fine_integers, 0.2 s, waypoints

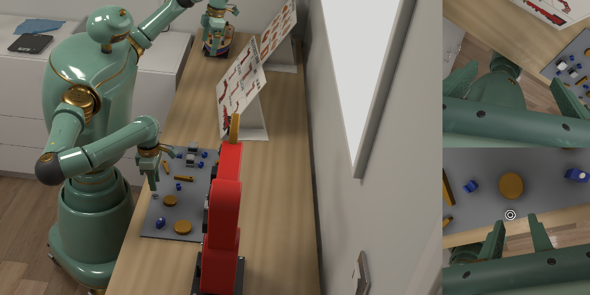R 401 -352 84, 12 0 -99, 12 -99 1, 36. L 440 176 342, -14 -2 -99, 48 -88 -5, 110. Base. Camera 808 -1513 1128, -14 80 -59, 97 21 6
40064,-35217,8438,31252,1831,1894,3592,44012,17641,34172,-30205,-7811,2218,11000,0,0,0

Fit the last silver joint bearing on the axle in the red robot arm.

39525,-34146,5382,31238,1963,79,3592,43988,17640,34157,-30318,-7649,2195,11000,21,0,7
